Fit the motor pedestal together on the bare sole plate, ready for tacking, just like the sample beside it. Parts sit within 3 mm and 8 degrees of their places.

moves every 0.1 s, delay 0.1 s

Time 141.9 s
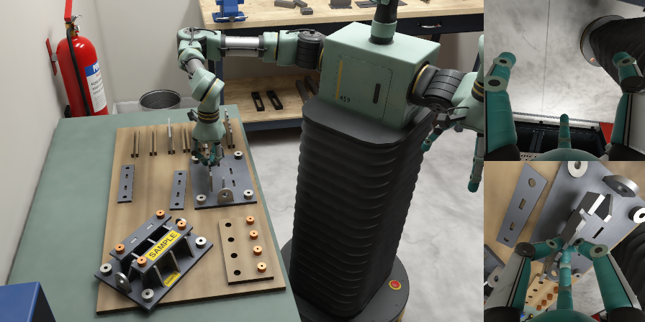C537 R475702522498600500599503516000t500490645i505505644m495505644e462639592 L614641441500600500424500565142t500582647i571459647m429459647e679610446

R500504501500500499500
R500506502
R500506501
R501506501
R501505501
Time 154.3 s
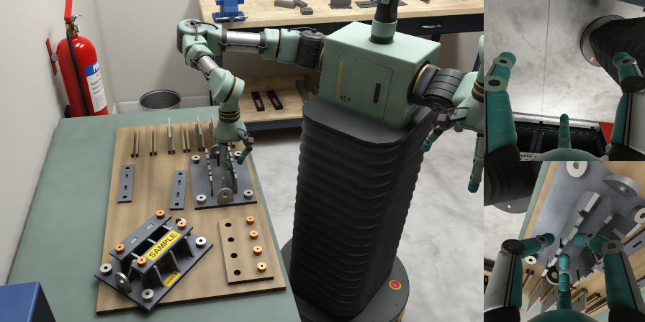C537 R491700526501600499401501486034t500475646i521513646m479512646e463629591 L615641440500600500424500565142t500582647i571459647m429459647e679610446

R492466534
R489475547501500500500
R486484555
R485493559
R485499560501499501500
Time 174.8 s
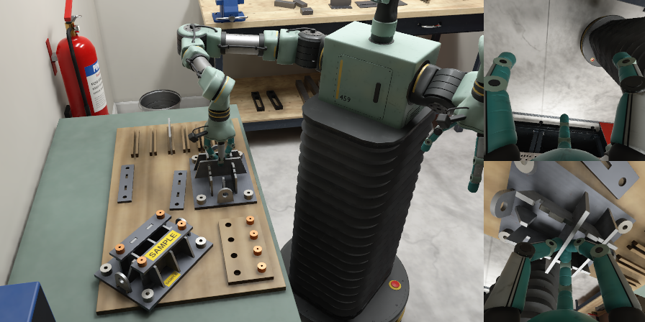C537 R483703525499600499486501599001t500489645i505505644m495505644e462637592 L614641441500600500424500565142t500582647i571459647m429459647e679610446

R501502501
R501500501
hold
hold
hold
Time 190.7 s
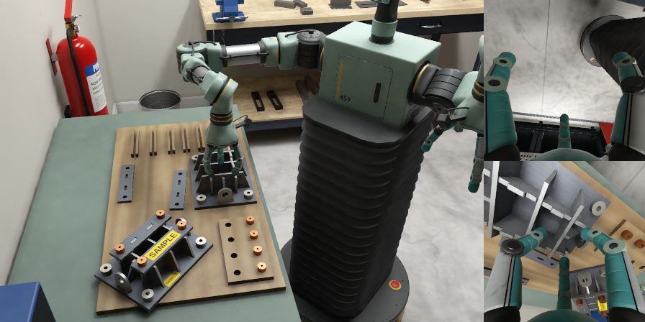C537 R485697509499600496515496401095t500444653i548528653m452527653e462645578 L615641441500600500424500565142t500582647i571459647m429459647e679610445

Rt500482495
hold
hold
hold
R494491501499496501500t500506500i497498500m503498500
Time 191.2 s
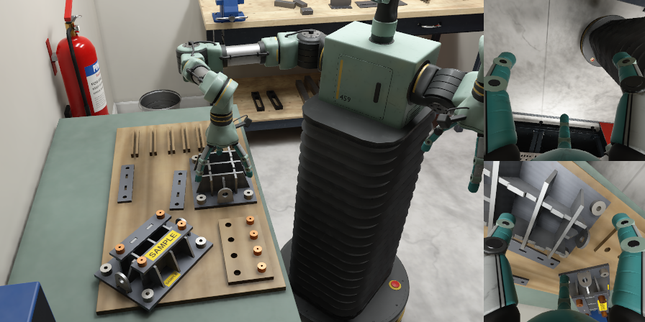C537 R485697509499600496515496401142t500417647i571541647m429540647e462645578 L615641441500600500424500565142t500582647i571459647m429459647e679610445

R487485501499491501500t500513500i490494500m510495500
R475482500498483502500t500512500i490495500m510495500
R467487500498476503500t500509499i491495499m509495499
R462491500497471504500t500506500i491495500m509495500
R461496501496469504500t500505500i490495500m509495500
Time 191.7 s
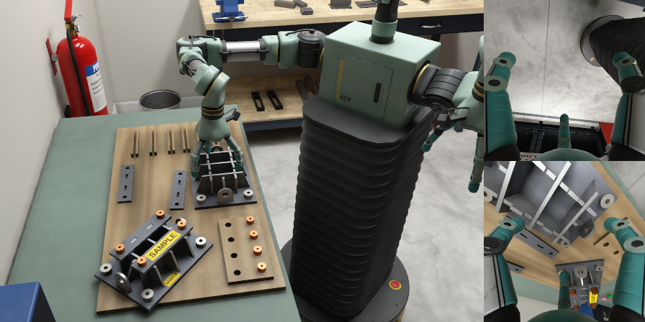C537 R478692509497600493534495406122t500431647i560534647m440535647e462640581 L615641441500600500424500565142t500582647i571459647m429459647e679610445

R461499500495469504500t500505500i490494500m510494500
R461502501495469503500t500506500i490494500m510494500
R461506500495469503500t500508500i490494500m510494500
R462510500495471502500t500508500i490494499m510494500
R469515500496477501500t500508500i496498500m504498500
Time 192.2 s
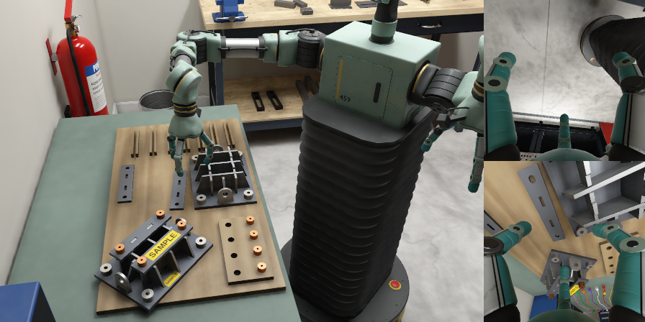C537 R459692508498599485575492434093t500441647i545526647m455526647e462639587 L615641441500600500424500565142t500582647i571459647m429459647e679610445

R478518501497484501500t500508500i496498499m504498500
R489519501t500509500i497498499m503498499
R496519501499497501500t500499500i499499500m501499500
R500519501t500507499i489494498m511494498
R501520501t500504500i499500500m501499499
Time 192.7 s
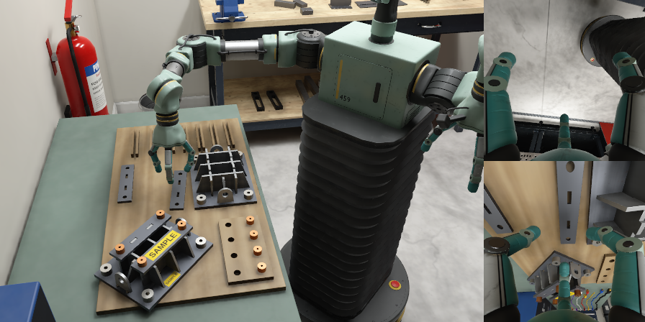C537 R450700508501598481588490454075t500452647i538522646m461522646e462644589 L614641441500600500424500565142t500582647i571459647m429459647e679610445

R501521501t500505499
R501520501t500507499i495497498m506497498
R500513501t500501499i502501500m498501500
hold
hold
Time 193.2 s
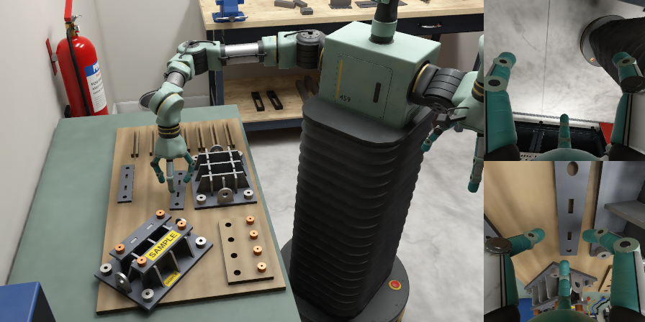C537 R450710508501598481588490454064t500459645i534520645m466519645e462649589 L614641441500600500424500565142t500582647i571459647m429459647e679610445

hold
R501501500
R501504500
R502508500
R502510500
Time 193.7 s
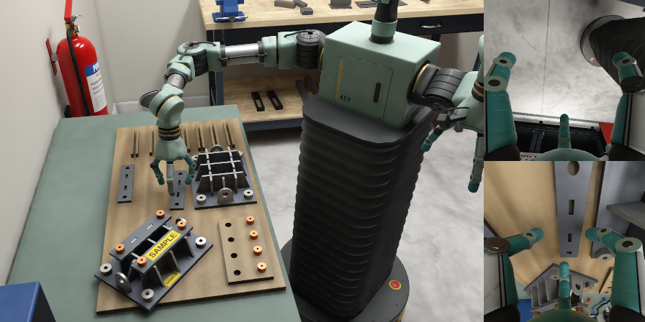C537 R450712508501598481588491454070t500457645i537521645m463521645e462650588 L615641441500600500424500565142t500582647i571459647m429459647e679610445

R502510501
R501509501
R500507501
R500506501
hold
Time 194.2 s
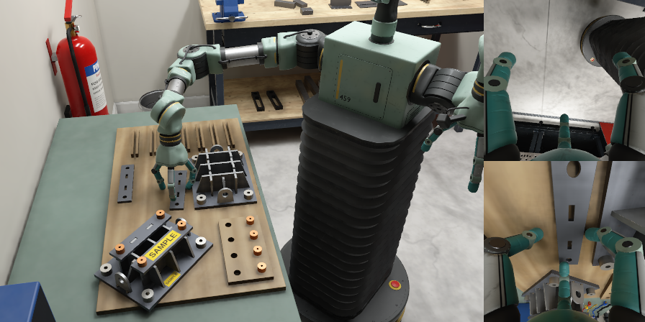C537 R450716508501598481588491454070t500457645i537521645m463521645e462652588 L615641441500600500424500565142t500582647i571459647m429459647e679610445

hold
R497499500
R493499500
R490499500
R490499501
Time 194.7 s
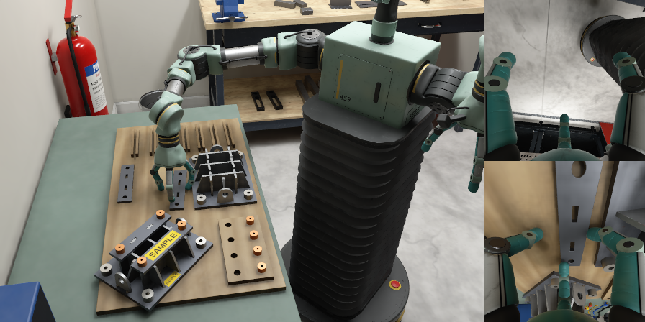C537 R448716507501598481588490454071t500457645i538524646m463521645e462652588 L615641441500600500424500565142t500582647i571459647m429459647e679610445

R493499501
Ri498496500
hold
Ri498495500
Ri498496500
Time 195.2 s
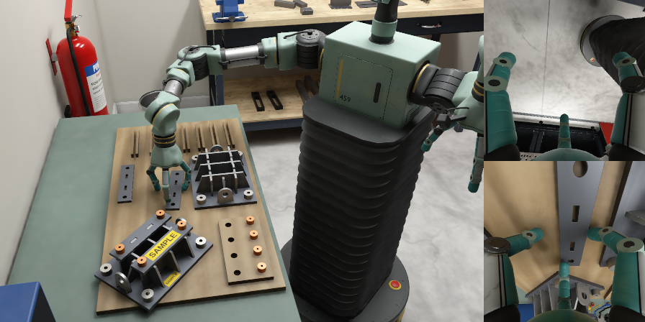C537 R446716507501598481588490454071t500457645i538523646m463521645e462652587 L615641441500600500424500565142t500582647i571459647m429459647e679610445

R500497501t500504496i498497500m504498495
R500487501t500505494i499499500m504498494
R500477501500498500500t500505494m504498494
R501475502500494500500t500504497i496498498m502499499
R501481503500487500500t500505500i490494496m507496499
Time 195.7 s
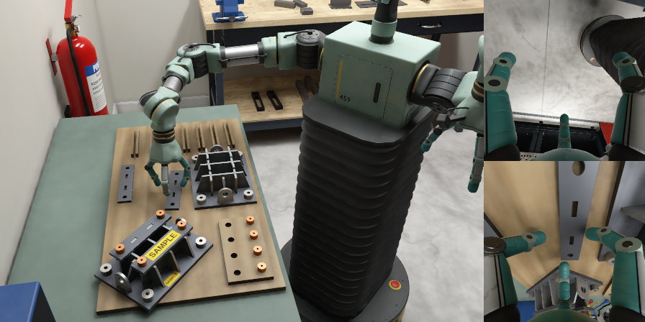C537 R446712507501598481589491455062t500463639i537521646m468519639e462650587 L614641441500600500424500565142t500582647i571459647m429459647e679610445

R502488504500479500500t500499501i498499496m501499498
R501491504499472500500t500499498i498499494
R502493504500467500500t500500499i501501500m499501500
R501494505500465500500t500509497i488493496m511494495
R502495504500465500500t500499500i499500498m499501500
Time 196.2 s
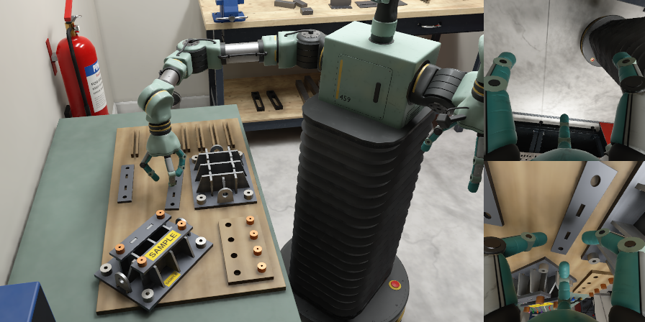C537 R446707509509598483600491499051t500467638i530517641m472516637e462645587 L614641441500600500424500565142t500582647i571459647m429459647e679610445

R502496505500465500500t500502500i495497497m504498498
R502496504500464500500t500495500i505503498m494504501
R501496504500464500500i504502499
R501497504500465500500
R502497504500465500500
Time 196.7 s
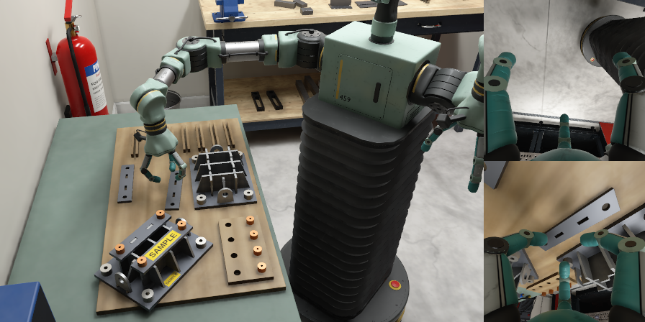C537 R447705511517598491585490552054t500464637i530517637m470518637e462642583 L615641441500600500424500565142t500582647i571459647m429459647e679610445

R502498504500465500500t500500499
R502497503499464500500t500501499
R502498504499464500500t500501500
R501498504500464500500t500500501
R502499504500465501500t500499501
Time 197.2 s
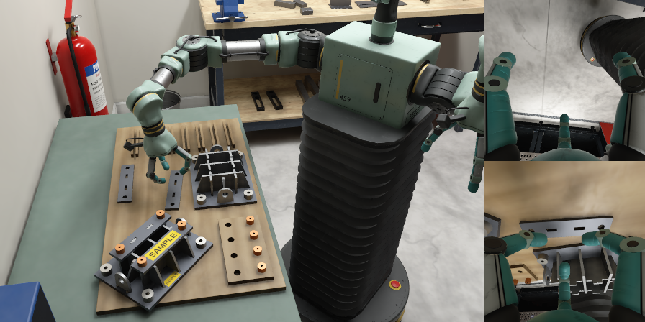C537 R448705512519598500548491587055t500465637i531518637m469518637e462640579 L615641441500600500424500565142t500582647i571459647m429459647e679610445

R502499504500465501500
R502499504500465500500
R502499504500465500500
R502500504500465500500
R503500504500464500500
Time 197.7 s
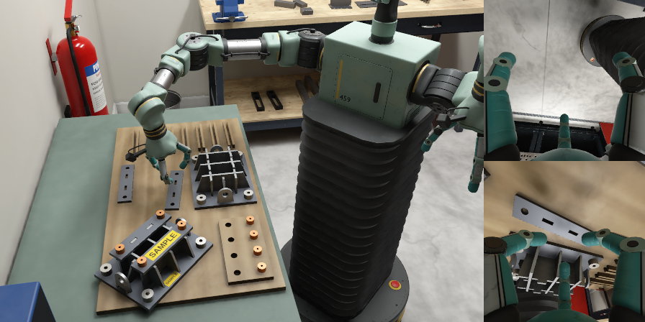C537 R448705514515598511488491599056t500464637i531518637m469518637e463636574 L615641441500600500424500565142t500582647i571459647m429459647e679610445

R502500504500464500500
R502501504500465500500
R502501505500465500500
R503502505500465500500
R503504505500466500500
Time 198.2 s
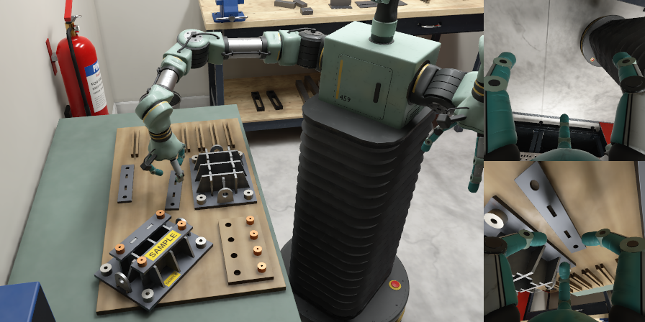C537 R448706516508598517441490580056t500464637i531518637m469518637e464634572 L615641441500600500424500565142t500582647i571459647m429459647e679610445

R502507505500468500500
R502509505499474500500
R502511504499481500500
R501511503500490500500
R500509502
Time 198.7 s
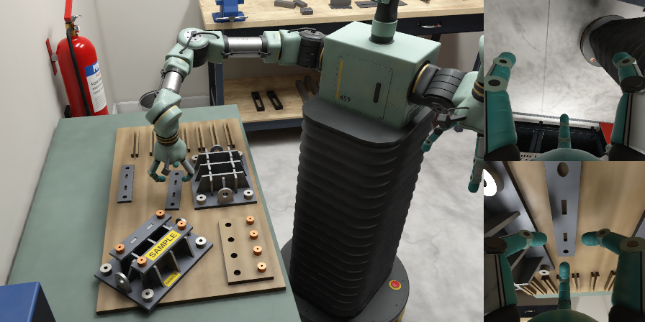C537 R449711518500598519412491547056t500464637i531518637m469518637e464634573 L615641441500600500424500565142t500582647i571459647m429459647e679610445

R500505501500499500500
hold
R501499501
hold
hold
R500507501
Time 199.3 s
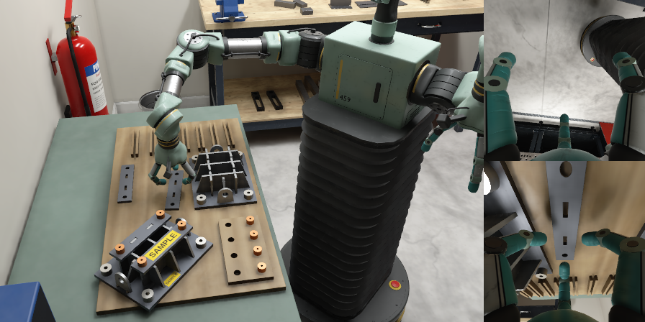C537 R449713518500598519412491546056t500464637i531518637m469518637e464635573 L615641441500600500424500565142t500582647i571459647m429459647e679610445

R500516501500501501500
R500520501
R500516501
R500510501
R500506501
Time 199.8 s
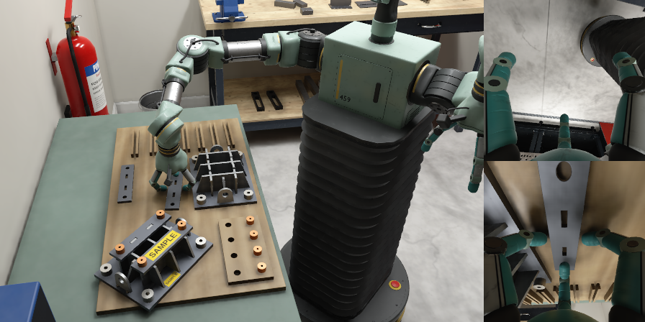C537 R449719517499598519412490547055t500465636i531518637m469518637e464638572 L615641441500600500424500565142t500582647i571459647m429459647e679610445

hold
R500505502
hold
Rt500498502i501499501
R500505502t500497502
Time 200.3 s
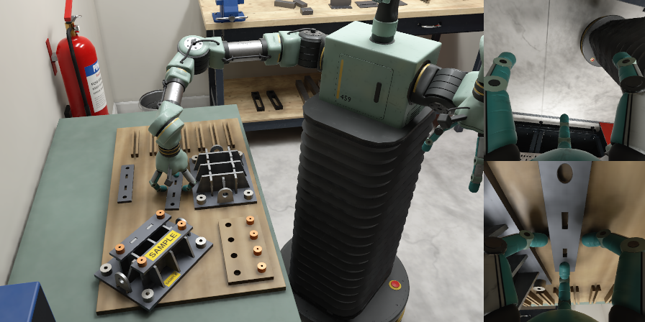C537 R449719517499598518412491547054t500465636i530519636m469518637e464639572 L615641441500600500424500565142t500582647i571459647m429459647e678610445

Rt500501500i497497497m503498496
Rt500511497i490493496m510494496
Rm510494497
Ri502501500m509495498
Rt500494502
Rm504497500
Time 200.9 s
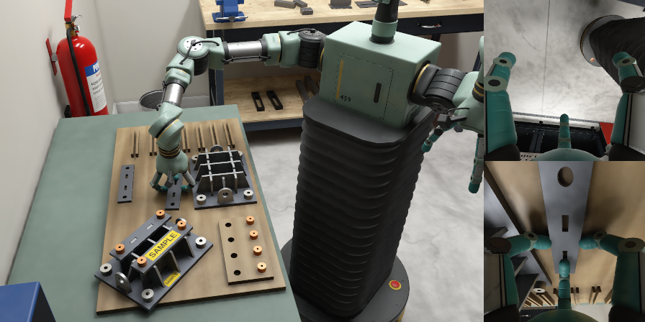C537 R449720517499598518412490547039t500472634i527517634m480512633e464639572 L615641440500600500424500565142t500582647i571459647m429459647e679610445

Rt500496500i501499500m500499500
Rt500503498i493495497m506496496
Rt500510496i486491493m512493492
Rt500513494i482490490m515492489
R500500502m510494493
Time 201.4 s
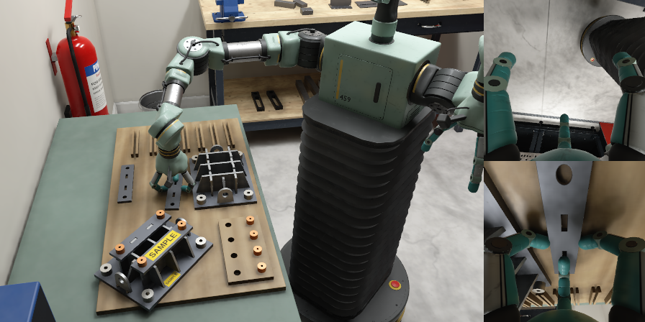C537 R449720517499598519412490547032t500470633i525516633m489506627e464639572 L615641440500600500424500565142t500582647i571459647m429459647e679610445

R500497502t500516492i483485488m508495496
R500493502i486482488m505497500
R500489502t500515493i489482490m502499502
R501484501t500516492i489480490m501500502
R502475501t500517491i489479489m502500500
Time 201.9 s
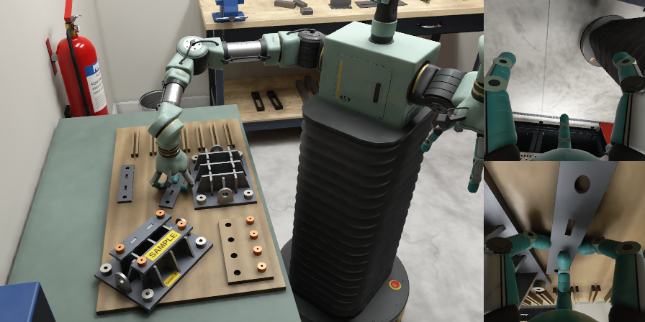C537 R449719517499598519412490547022t500471633i519520632m499500623e464638572 L614641441500600500424500565142t500582647i571459647m429459647e679610445

R504465502m502499499
R512458504500497499500i489478488
R522456508500494499500
R534459512500489499500
R542465515500487498500
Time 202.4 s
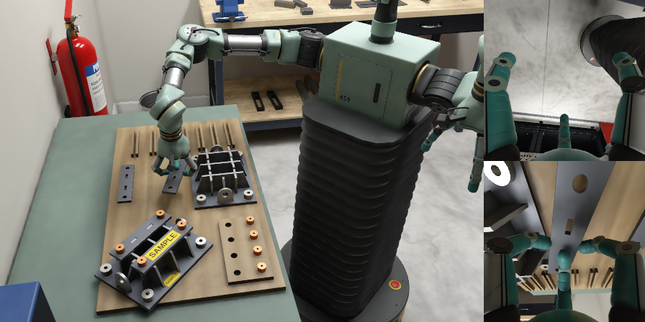C537 R454703519499598519410491543022t500472634i520519633m501499623e464627578 L614641441500600500424500565142t500582647i571459647m429459647e679610446

R546475516500486498500
R543486515500487498500i489477487
R533498512500490498500
R521506507500494498500
R510507504500497499500
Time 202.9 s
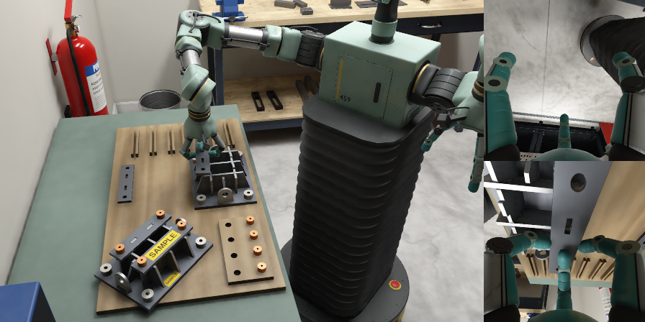C537 R472696525497598519403493524022t500471634i520519633m501499623e464624583 L615641441500600500424500565142t500582647i571459647m429459647e679610445

R504503502
Ri490477487
hold
hold
R501500501500500498500
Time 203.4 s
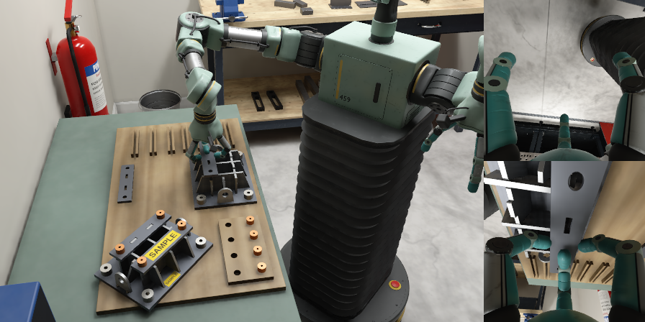C537 R473698526497598519403493523023t500471634i522518634m501499623e464624583 L614641441500600500424500565142t500582647i571459647m429459647e679610445

R501503501500499498500
R501504501500499498500
R501504501
R501504501
R501505501
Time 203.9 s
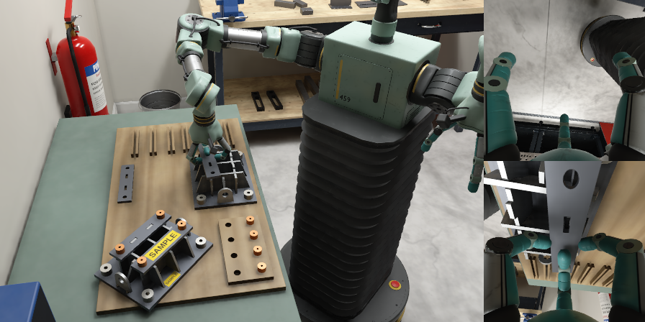C537 R474700526500598519402495522023t500471634i523517634m501499623e463626583 L614641441500600500424500565142t500582647i571459647m429459647e679610445

R501505501
R500506501
R500506501
R500506501i488477488
hold
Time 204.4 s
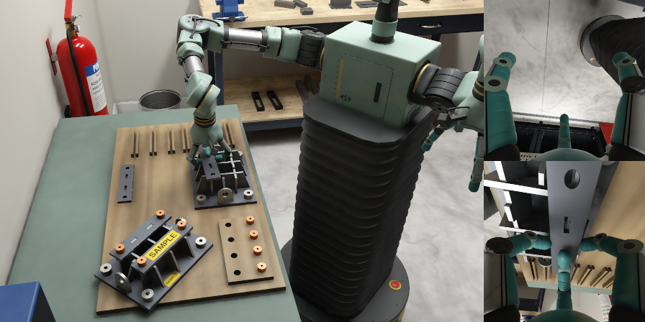C537 R474701526499598518402495522023t500472634i523518633m501499623e463627583 L615641441500600500424500565142t500582647i571459647m429459647e678610445

hold
R500500502500504501500
R501495503500507502500
R501495502500507502500
R501497502
R502500502
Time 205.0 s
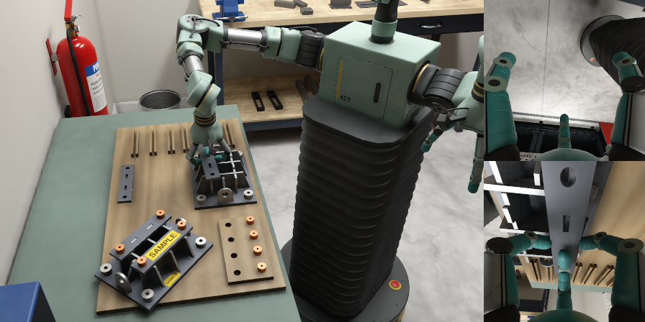C537 R474701526499598518404494528024t500472634i525517634m501499623e463626583 L614641440500600500424500565142t500582647i571459647m429459647e678610445

R502502502
R501505502
R500507501
R500507501
hold
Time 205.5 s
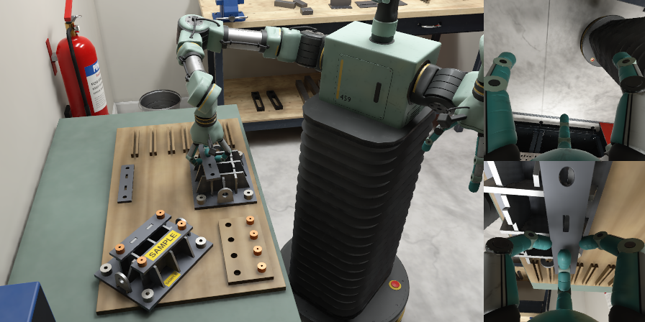C537 R474701526498598517404493529023t500472633i525516633m501499623e463627583 L615641441500600500424500565142t500582647i571459647m429459647e678610445

hold
Ri488480491
hold
R500503502500500499500
R500498502500503497500
